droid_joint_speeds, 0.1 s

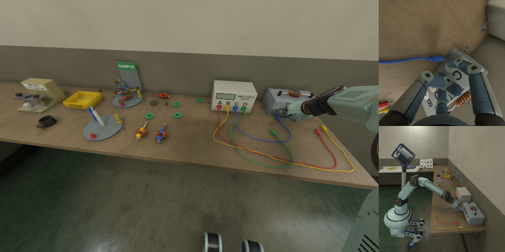R joints 22 20 82 40 34 -53, 675 -176 857, 63 6 -77, 77 8 64, 31, tips 0 28 102, 18 11 147, -18 11 146. Torso joints 34. Base. Camera 100 223 1279, 70 11 -70, 15 -99 0

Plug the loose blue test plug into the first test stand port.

[0.09, 0.05, 0.15, 0.48, 0.03, -0.72, 0.79, 0.000, 0.000, 0.000, 0.000, 0.000, 0.000, 0.000, 0.000, 0.000, 0.000, 0.000, 0.000, 0.00]
